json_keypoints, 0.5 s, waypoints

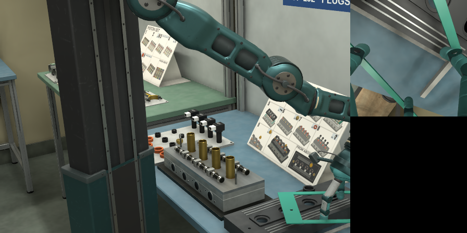R 398 318 79, -4 4 -100, 36 93 2, 128, tips 0 -77 153, 57 33 155, -65 37 153. Base. Camera 828 -746 715, -65 69 -33, 74 67 -6
{"arm": {"points": [403.0, 312.8, 198.7, 371.3, 248.8, 77.2, 424.0, 386.9, 80.7], "thumb": [0.0, -76.7, 152.8], "index": [56.6, 32.7, 155.0], "middle": [-64.7, 37.3, 153.0]}, "base": [0.0, 0.0, 0.000]}

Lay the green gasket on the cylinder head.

{"arm": {"points": [311.3, 393.1, 209.1, 255.2, 339.3, 85.1, 370.8, 460.1, 93.4], "thumb": [0.0, -85.8, 150.2], "index": [101.6, 58.7, 129.9], "middle": [-76.7, 44.3, 148.0]}}
